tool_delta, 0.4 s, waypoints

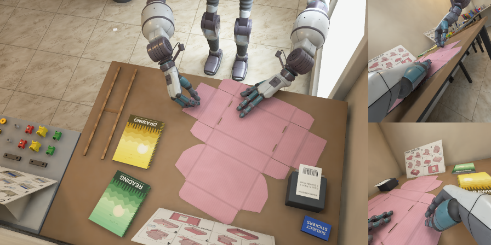R -58 1256 710, 69 69 -20, -28 0 -96, 0, tips 21 51 154, 30 72 155, 6 64 154. L 206 1343 721, -29 93 -22, 72 36 59, 36, tips 72 -128 91, 38 -177 119, 7 -191 125. Base. Camera 2087, -8 90 43, 100 8 0

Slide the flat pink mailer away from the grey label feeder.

R470487485500500500500t502514495i500488497m500496499 L545506510500497494501t500500500i500500500m499499499 B500500500
